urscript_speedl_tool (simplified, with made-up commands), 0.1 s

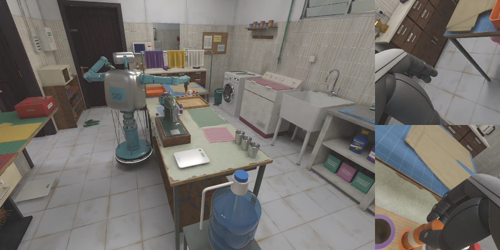R -12 663 2267, 4 100 8, 1 -8 100, 13, tips 18 31 124, 21 58 125, 4 61 125. L -984 481 2374, 0 100 0, -27 0 -96, 96, tips 15 12 123, 21 -106 124, 4 -106 125. Base. Camera 1576, 0 46 89, 100 -1 0

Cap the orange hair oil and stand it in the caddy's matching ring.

right: speedl(in_tool([0.000, -0.002, 0.022, 0.00, 0.00, 0.00]), a=5)
right: rq_move(255)
right: set_thumb([0.000, 0.000, 0.000])
right: set_index([0.000, 0.000, 0.000])
right: set_middle([0.000, 0.000, 0.000])
left: speedl(in_tool([0.000, 0.000, 0.000, 0.00, 0.00, 0.00]), a=5)
left: rq_move(0)
left: set_thumb([0.000, 0.000, 0.000])
left: set_index([0.000, 0.000, 0.000])
left: set_middle([0.000, 0.000, 0.000])
set_base([0.000, 0.000, 0.00])
